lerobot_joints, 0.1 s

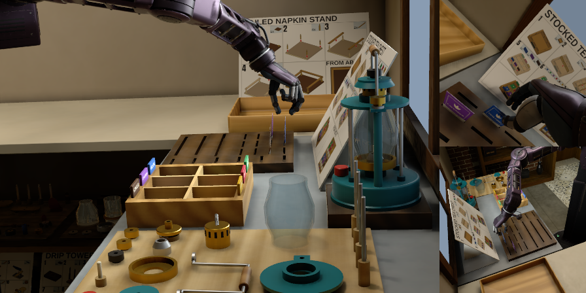R joints 77 44 -102 73 50 -58 83, 607 -307 923, -4 3 -100, 80 -59 -5, 18, tips 12 24 104, 20 54 105, 5 55 105, -8 34 55, -18 33 50. Torso joints 753. Base. Camera -390 -1686 1263, 49 84 -24, 85 -52 -6
{"j1.pos": 77.3, "j2.pos": 44.3, "j3.pos": -101.5, "j4.pos": 72.5, "j5.pos": 49.9, "j6.pos": -58.4, "j7.pos": 83.5, "grip.pos": 22, "thumb_x.pos": 12.4, "thumb_y.pos": 24.1, "thumb_z.pos": 104.5, "index_x.pos": 20.0, "index_y.pos": 54.3, "index_z.pos": 105.4, "middle_x.pos": 5.3, "middle_y.pos": 54.5, "middle_z.pos": 104.9, "ring_x.pos": -8.3, "ring_y.pos": 34.0, "ring_z.pos": 55.1, "little_x.pos": -18.1, "little_y.pos": 32.7, "little_z.pos": 49.8, "t1.pos": 753.1, "forward.pos": 0.0, "left.pos": 0.0, "turn_left.pos": 0.0}

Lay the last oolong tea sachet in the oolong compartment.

{"j1.pos": 77.2, "j2.pos": 43.5, "j3.pos": -103.4, "j4.pos": 71.3, "j5.pos": 50.0, "j6.pos": -56.8, "j7.pos": 84.5, "grip.pos": 20, "thumb_x.pos": 12.4, "thumb_y.pos": 26.5, "thumb_z.pos": 104.5, "index_x.pos": 20.0, "index_y.pos": 51.8, "index_z.pos": 105.4, "middle_x.pos": 5.3, "middle_y.pos": 52.5, "middle_z.pos": 104.9, "ring_x.pos": -8.3, "ring_y.pos": 34.0, "ring_z.pos": 55.2, "little_x.pos": -18.2, "little_y.pos": 32.7, "little_z.pos": 49.6, "t1.pos": 752.9, "forward.pos": 0.1, "left.pos": 0.0, "turn_left.pos": 0.0}
